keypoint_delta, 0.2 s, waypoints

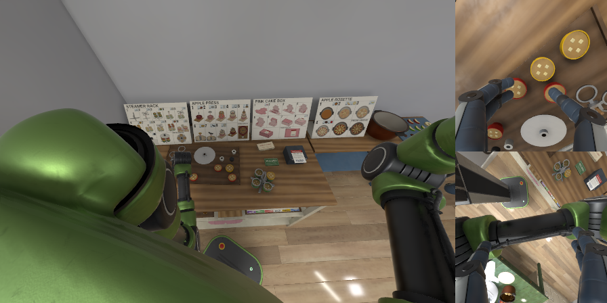R 301 206 18, 0 100 0, 54 0 84, 126, tips 0 -75 146, 12 74 147, -12 74 147. L -261 821 438, 1 100 0, -70 0 71, 55, tips 0 37 145, 12 -35 147, -12 -36 147. Base. Head 33 54. Camera 1706, 0 81 59, 100 0 0

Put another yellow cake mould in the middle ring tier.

R500500500500500500500500500 L428516501493499501504500499t500500500i500500500m500500500 B500500500
